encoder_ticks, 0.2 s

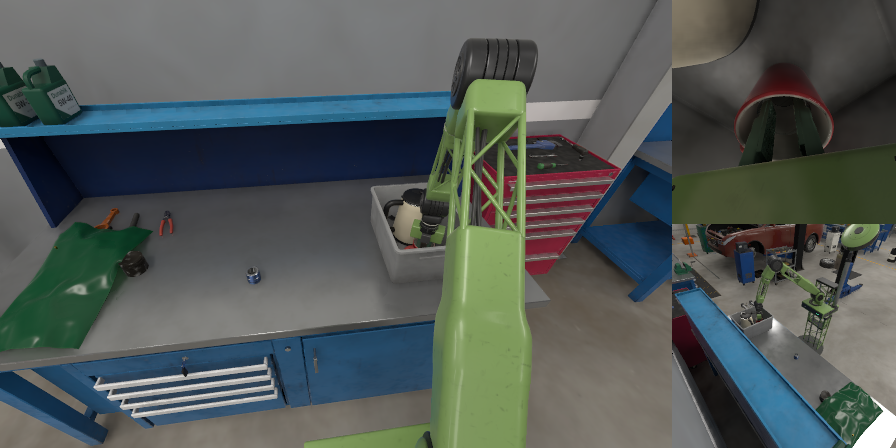R joints 19 50 113 1 18 10, 760 -242 47, 0 1 -100, -50 -87 0, 23. Torso joints 803. Base. Camera 24 184 854, 76 -10 -64, -13 -99 0
2266,2615,3329,2059,2249,2159,23,803,0,0,2048

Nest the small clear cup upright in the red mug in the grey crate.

2266,2615,3329,2059,2249,2158,26,803,0,0,2048
